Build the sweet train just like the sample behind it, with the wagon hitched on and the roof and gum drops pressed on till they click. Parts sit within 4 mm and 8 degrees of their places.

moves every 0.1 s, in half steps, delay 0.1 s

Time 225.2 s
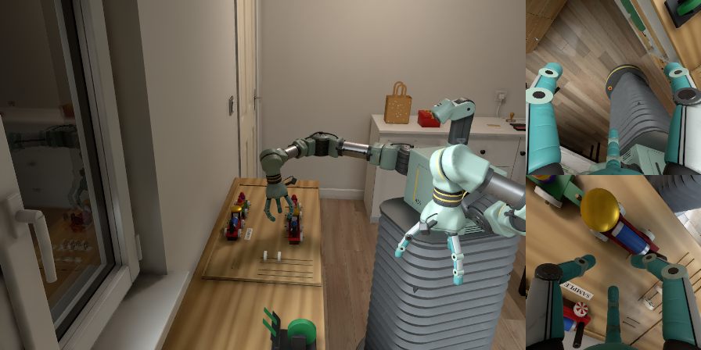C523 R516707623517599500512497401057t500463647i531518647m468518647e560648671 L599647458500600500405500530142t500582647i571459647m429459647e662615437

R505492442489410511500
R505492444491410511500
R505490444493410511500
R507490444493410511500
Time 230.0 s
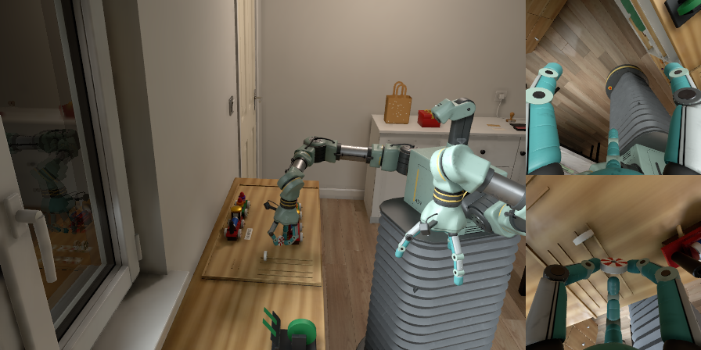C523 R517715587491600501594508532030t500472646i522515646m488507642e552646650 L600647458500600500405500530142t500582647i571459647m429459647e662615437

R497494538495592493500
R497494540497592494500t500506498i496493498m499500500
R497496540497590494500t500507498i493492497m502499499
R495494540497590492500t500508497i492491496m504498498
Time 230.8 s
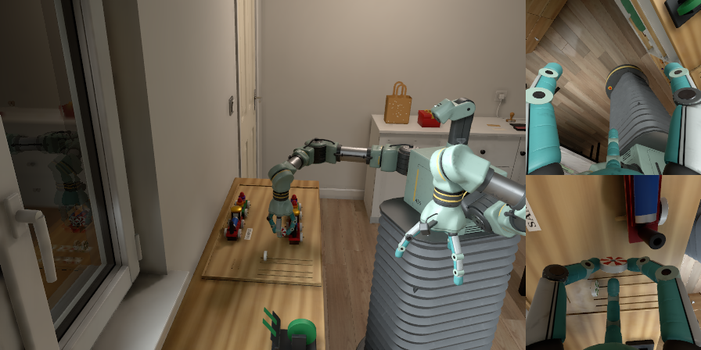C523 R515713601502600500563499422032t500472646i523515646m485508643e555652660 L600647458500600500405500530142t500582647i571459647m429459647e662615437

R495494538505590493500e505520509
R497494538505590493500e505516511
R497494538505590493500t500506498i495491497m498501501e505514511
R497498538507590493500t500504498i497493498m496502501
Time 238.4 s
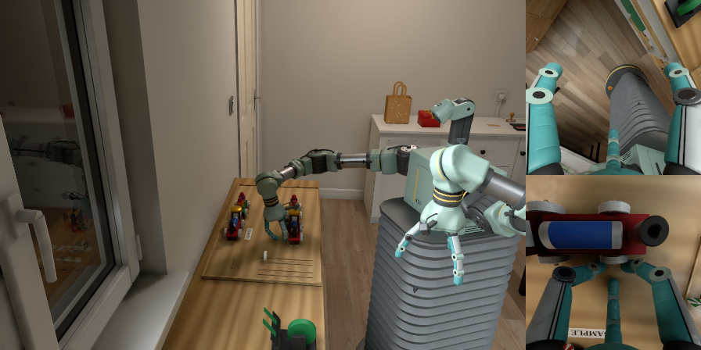C523 R517727616526597499447513416024t500480647i518510647m483510647e557664661 L599647458500600500405500530142t500582647i571459647m429459647e662615437

R494476501
R486456500498496500500t500497500i503502500m497502500
R485444492494474503500t500488500i510506500m490506500
R490450481487448506500t500484500i514508500m486508500
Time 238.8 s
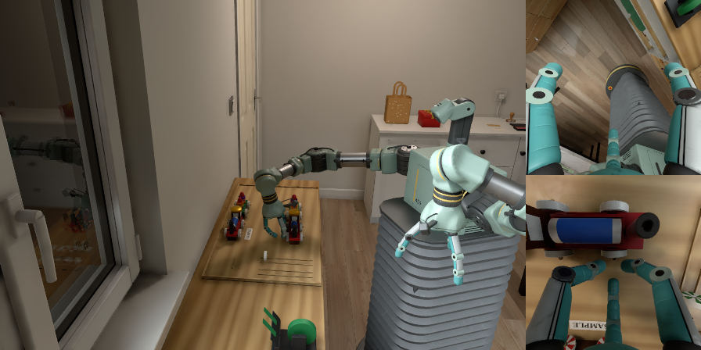C523 R515721616526597498450512414032t500476647i520512647m480512647e556660660 L599647458500600500405500530142t500582647i571459647m429459647e662615437

R494466471482424512500
R494482465480412514500
R492492465482408514500
R493496463484406512500
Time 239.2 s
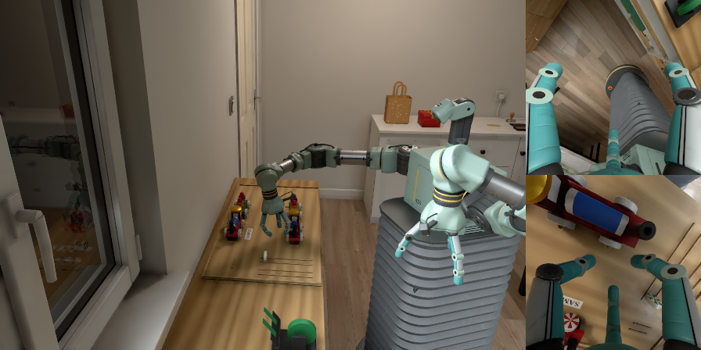C523 R513717611520598499491500400056t500464647i531518647m469518647e555657659 L600647458500600500405500530142t500582647i571459647m429459647e662615437

R493496463486406512500
R492496465486406512500
R494496465488406513500
R494496465490404513500
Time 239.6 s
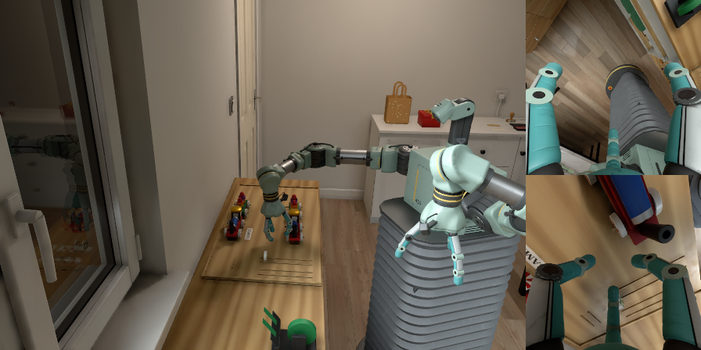C523 R511717604513599500548494413057t500463647i532519647m469518647e553654655 L599647458500600500405500530142t500582647i571459647m429459647e662615437

R494496465492404513500
R493496463494404513500
R492498465497406512500
R492498465497406512500
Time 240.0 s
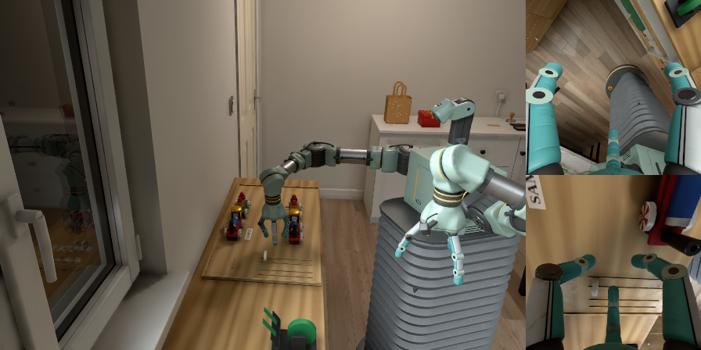C523 R509717597505600500589496455057t500463647i532519647m468518647e552652652 L600647458500600500405500530142t500582647i571459647m429459647e662615437

R492496465499406512500
R494496465501404512500
R494496465502404512500
R494496465504404513500
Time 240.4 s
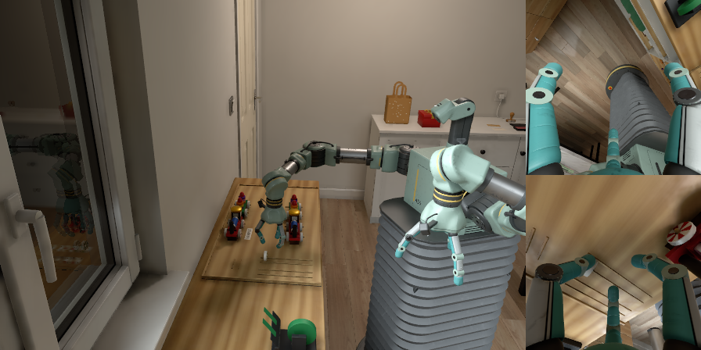C523 R508717591497600501599503513057t500463647i532519647m468518647e551650648 L600647458500600500405500530142t500582647i571459647m429459647e662615437

R492496465507406511500
R492498465509408511500
R494504471509420509500
R497508479507438509500
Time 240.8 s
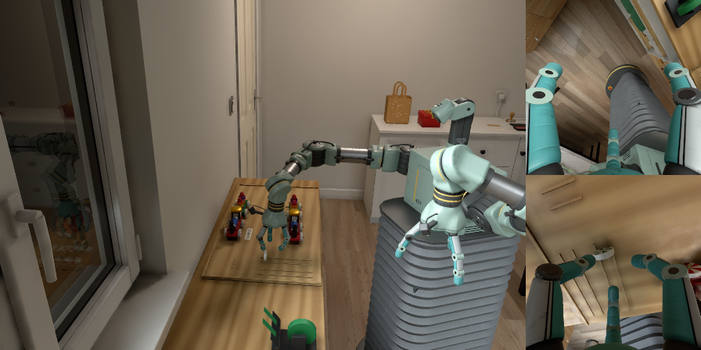C523 R506717584490599501575507566057t500463647i532519647m468518647e550647643 L600647458500600500405500530142t500582647i571459647m429459647e662615437

R499508490503464504500
R500502496502484502500
hold
R502498502
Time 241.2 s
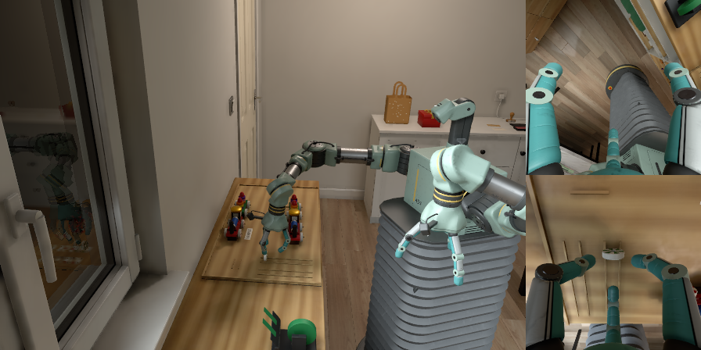C523 R505718581487599501558507581057t500463647i532519647m468518647e550647640 L600647458500600500405500530142t500582647i571459647m429459647e662615437

hold
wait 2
R502516502
R500534502
R500546502
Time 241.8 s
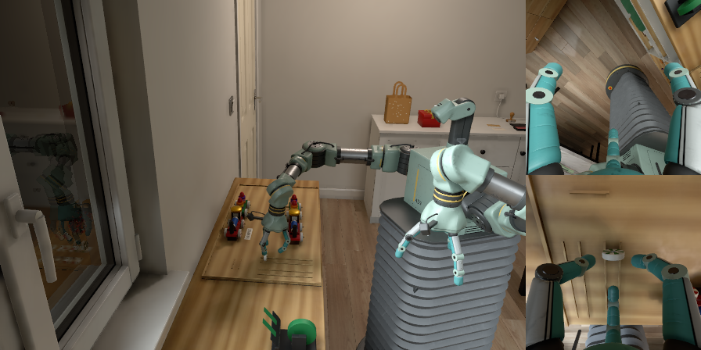C523 R505720582487599501559507581057t500463647i532519647m468518647e550647640 L600647458500600500405500530142t500582647i571459647m429459647e662615437

R500544502t500505500i496497500m504497500
R502528502500500502500t500506500i495497500m505497500
R504514502t500506500i495497500m505497500
Rt500506500i495497500m505497500
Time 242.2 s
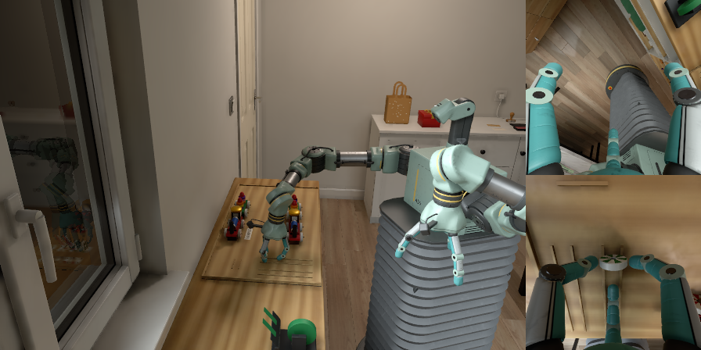C523 R505727581486599501559507581049t500468647i528516647m472516647e550652639 L599647458500600500405500530142t500582647i571459647m429459647e662615437

Rt500503499i497498499m503498499
Rt500506498i492496497m508496497
R502492502t500510496i488493495m512494495
R501468504500504500500t500511496i487491494m512493495
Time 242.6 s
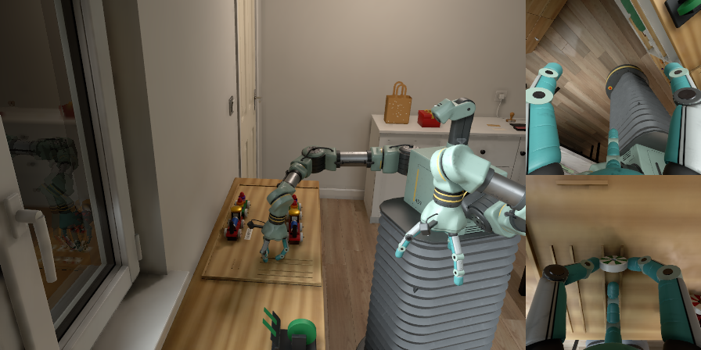C523 R505727581486599501559507581038t500472646i524515646m478512645e550653639 L600647458500600500405500530142t500582647i571459647m429459647e662615437

R502440512498510500500i489490495
R505422537494530497500t500510496i490488495m505497498
R510424564493554495500t500510497i492487496m502499500
R511444588491574493500t500509498i494487497m499500501
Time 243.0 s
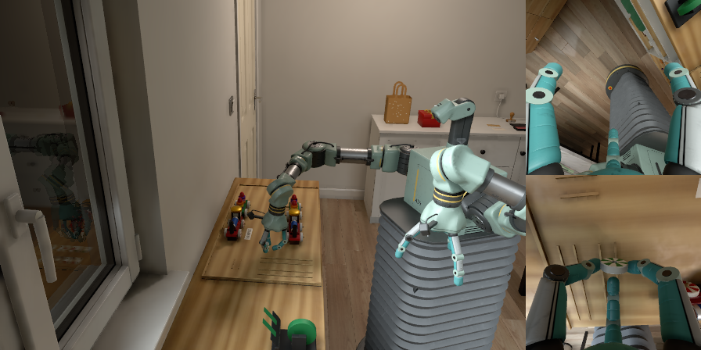C523 R505717585487599501567508574028t500474646i521517645m489507641e550648642 L600647457500600500405500530142t500582647i571459647m429459647e662615437

R514466598489586493500t500507498i495488497m497502502
R513482604491590493500t500506498i497489497m495503502
R513486604491592493500t500504498i498492498m494503502
R515486605493592491500t500503499i499493499m494503502
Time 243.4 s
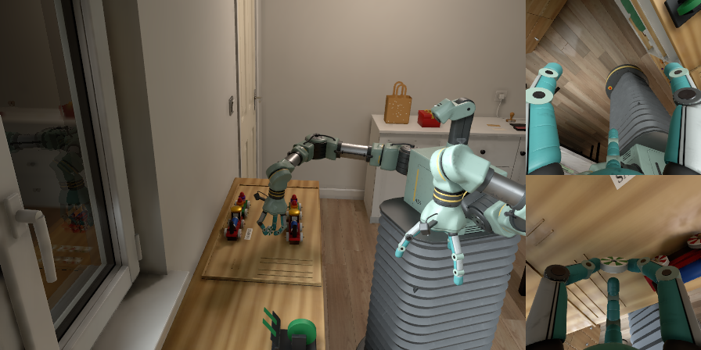C523 R508711605492600501597508522033t500473646i524515646m484509643e555645660 L600647458500600500405500530142t500582647i571459647m429459647e662615437

R515488605495592491500t500503499i498495499m495503502
R515488605495592491500t500505499i495493498m500501501
R515488605497592492500t500508498i490492496m505498499
R515486605499592492500i490491496m505497498
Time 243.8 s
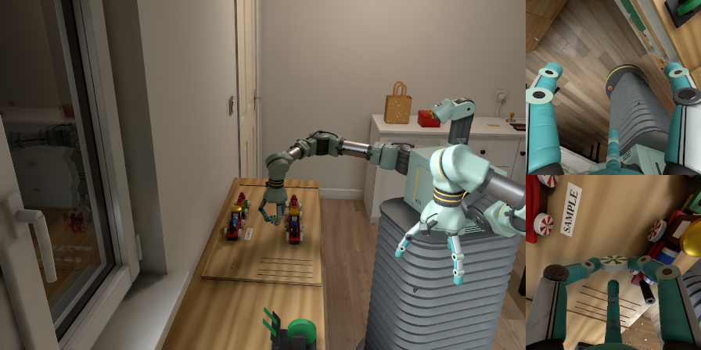C523 R510709623498600500594502465035t500473647i525515647m482511645e562646673 L600647458500600500405500530142t500582647i571459647m429459647e662615437

R513486604499592492500i491492496
R513488604501592492500t500506498i495492497m499500500
R513488604501592492500t500504498i497493498m496502501
R515488603503592492500t500503499i498494499m495503502
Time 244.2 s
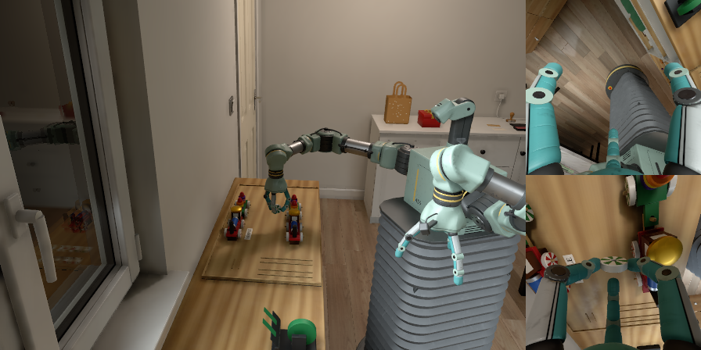C523 R512708640502600500565498424033t500473647i524515647m485509643e567647681 L600647458500600500405500530142t500582647i571459647m429459647e662615437

R515486603505592493500i498495499
R515486603505592491500i497495498
R513486602505592491500t500505499i495494498m501500500
R513488602507592491500m501500500
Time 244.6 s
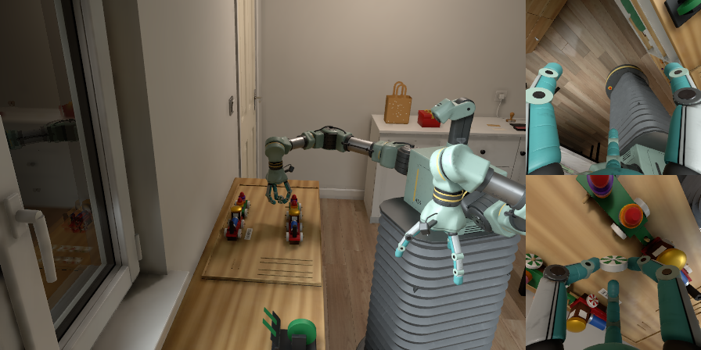C523 R515706658507600499513498401037t500472647i525515647m481511645e573647689 L600647458500600500405500530142t500582647i571459647m429459647e662615437

R514494600509590491500m501499500
R514516595509582491500i496495498
R512542582509572493500t500503499i497495499m499501501
R509572556507548495500i497496499m498501501
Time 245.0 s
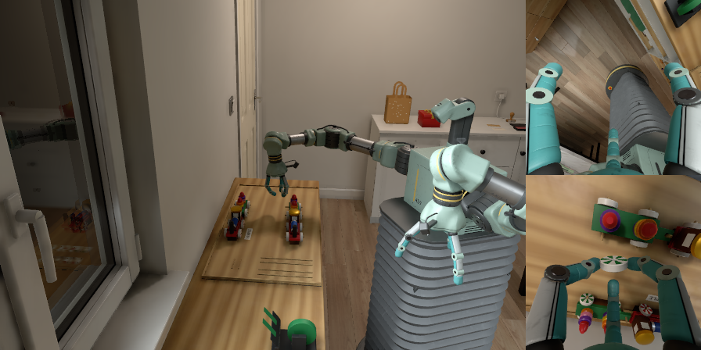C523 R517707676513599498459504409036t500473647i525515647m481511645e578647694 L600647458500600500405500530142t500582647i571459647m429459647e662615437

R504588529504526499500i498496499
R503590508t500502499i498497499m498501500
R502580500
R502550498
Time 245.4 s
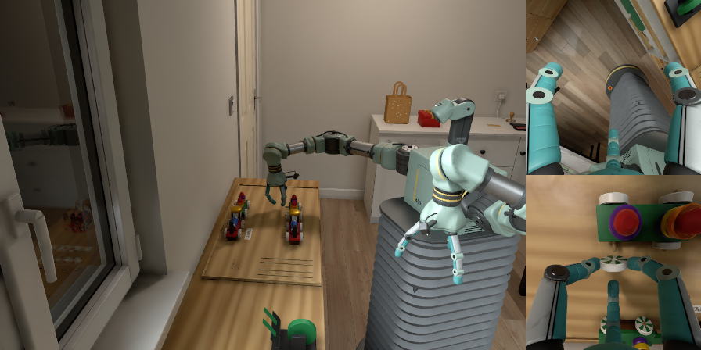C523 R518724682514599499444507417038t500472647i525515647m479512646e579656694 L599647458500600500405500530142t500582647i571459647m429459647e662615437

Ri497496498
R502502500500500500500t500505499i494494498m503499499
Rt500507498i492493497m505497498
Rt500508498i491493497m506497498
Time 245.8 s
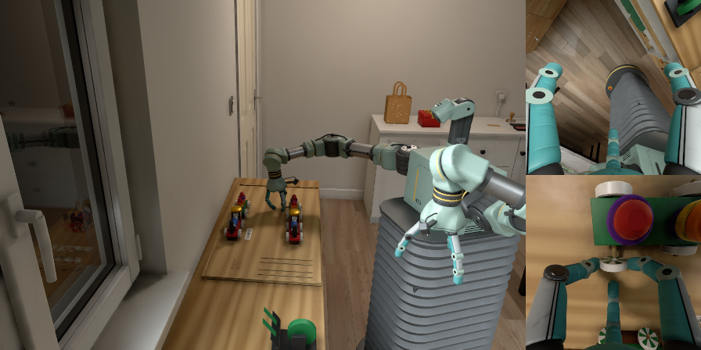C523 R518727682514599499445507417037t500472647i525515647m480512645e579657694 L599647458500600500405500530142t500582647i571459647m429459647e662615437

R504496499t500506498i494493497m502499499
R508494497500498500500t500504499i496493498m499501501
R512492498t500503499i498494498m497502501
R512494498i498495499m496502501
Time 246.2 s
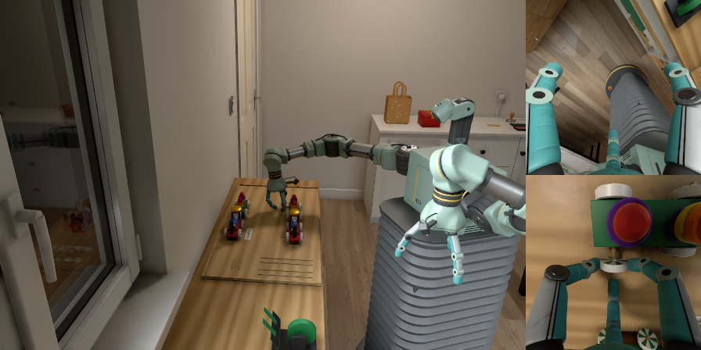C523 R518727681514599499445507417035t500473647i524515647m482511645e579657694 L599647458500600500405500530142t500582647i571459647m429459647e662615437

R510496497t500503499i498496499
R508496499t500502499i498496499m497501501
R508494499
R506496499
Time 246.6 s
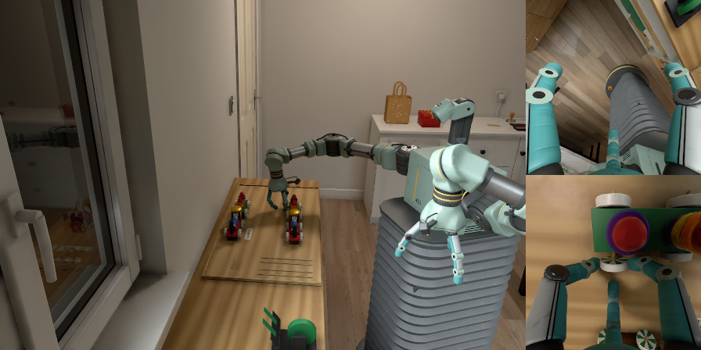C523 R520727681514599499445507417038t500472647i525515647m479512645e580657695 L599647458500600500405500530142t500582647i571459647m429459647e662615437

R506498497t500505499i495494498m503499499
R506500499t500507498i493493497m505497498
R508500501
R508498501t500506498i495494497m502499499
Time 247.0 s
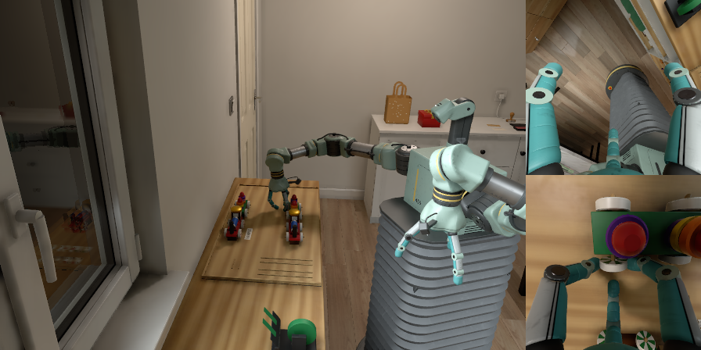C523 R520727681514599499445507417035t500472647i524515647m482510645e581657696 L599647458500600500405500530142t500582647i571459647m429459647e662615437

R506496501t500504499i496494498m499501501
R506494501t500503499i498495499m497502501
R506496499
Rt500503499i498496499m497502501
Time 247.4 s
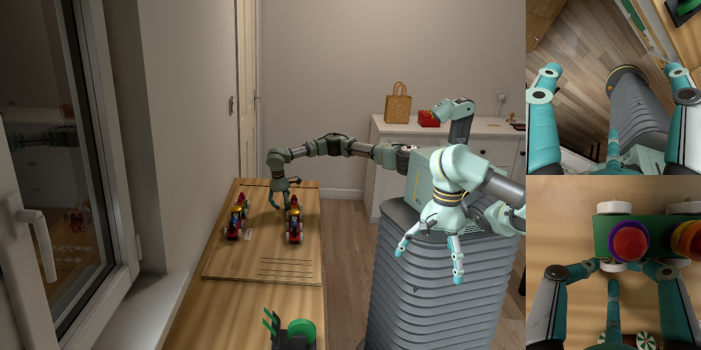C523 R521727681514599499445507417036t500472647i524515647m481511645e581657696 L599647458500600500405500530142t500582647i571459647m429459647e662615437

Rt500502499
hold
Rt500503499
Rt500506499i495494498m503498499
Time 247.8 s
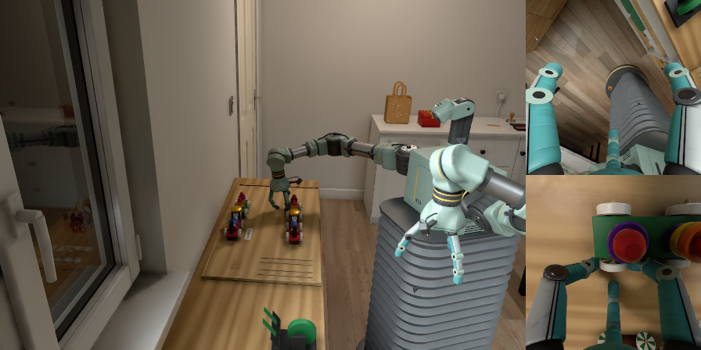C523 R522727681514599499445507417038t500472647i524515647m479512646e582657697 L599647458500600500405500530142t500582647i571459647m429459647e662615437

Rt500508498i492492497m506497498
hold
R502496498t500506498i495492497m501499499
R502496498t500504498i497493498m498501500
Rt500503499i498494499m496502502
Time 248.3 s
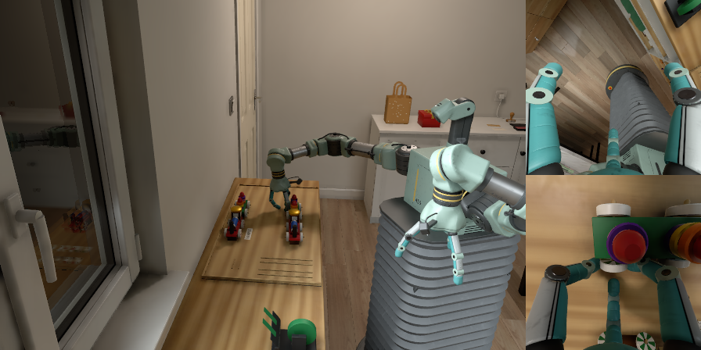C523 R522727681514599499445507417033t500473647i523515647m484510644e582657697 L599647458500600500405500530142t500582647i571459647m429459647e662615437

Ri499495499
Rt500503499i499496499m497501501
hold
Rt500503499i499497499m498501500
Rt500501500i499498500m500500501
